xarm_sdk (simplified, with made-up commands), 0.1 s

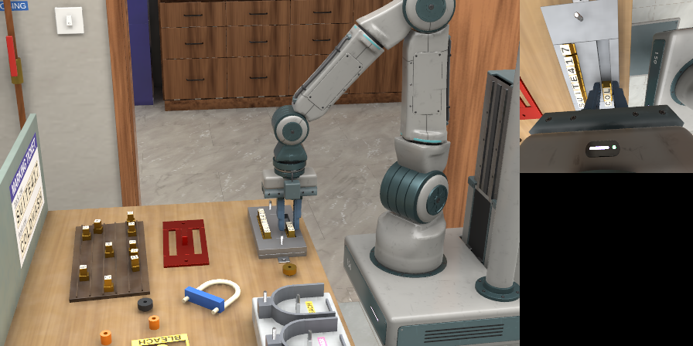R 316 -50 37, 0 0 -100, -100 2 0, 21. Base. Camera 578 1313 737, -13 -91 -39, -99 14 0
arm.set_servo_cartesian([316.0, -50.0, 36.5, 179.8, -0.2, -91.0])
arm.set_gripper_position(163)
base.move(0.0, 0.0, 0.0)

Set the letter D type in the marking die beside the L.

arm.set_servo_cartesian([316.0, -50.0, 43.5, 179.8, -0.1, -91.0])
arm.set_gripper_position(209)
